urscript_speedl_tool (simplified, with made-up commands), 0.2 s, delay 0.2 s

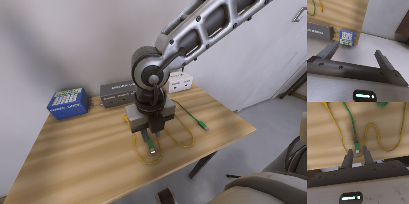R -6 278 174, 0 100 0, 92 0 40, 30. L -406 -17 245, 0 100 0, -93 0 -37, 110. Base. Head -22 40. Camera 336, 0 64 76, 100 0 0

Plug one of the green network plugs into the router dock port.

right: speedl(in_tool([0.001, 0.000, 0.035, 0.00, 0.00, 0.05]), a=5)
right: rq_move(185)
left: speedl(in_tool([0.000, 0.000, 0.000, 0.00, 0.00, 0.00]), a=5)
left: rq_move(0)
set_base([0.000, 0.000, 0.00])
set_head([0.00, 0.00])
